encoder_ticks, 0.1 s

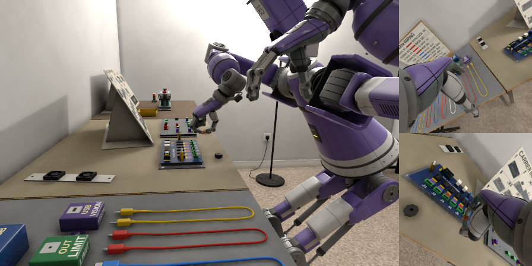R joints 149 31 -112 135 -117 85 -78, 443 -69 58, 0 -17 -99, 100 4 -1, 6, tips 18 32 106, 18 61 108, 6 45 65, -10 42 58. L joints 148 97 -61 127 100 -100 31, 348 367 259, 0 0 -100, -100 0 0, 96, tips 15 12 123, 21 -106 124, 4 -106 125, -13 -107 122. Torso joints 280. Base. Camera 567 865 317, -11 -96 -26, -99 11 1
3743,2396,777,3587,716,3017,1159,6,18,32,106,18,61,108,6,45,65,-10,42,58,3732,3152,1350,3495,3188,906,2405,96,15,12,123,21,-106,124,4,-106,125,-13,-107,122,280,0,0,2048

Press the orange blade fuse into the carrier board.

3756,2311,768,3498,765,3078,1116,0,18,34,105,19,57,106,6,45,65,-10,41,58,3733,3151,1351,3495,3188,905,2406,96,15,12,123,21,-106,124,4,-106,125,-13,-107,122,280,0,0,2048
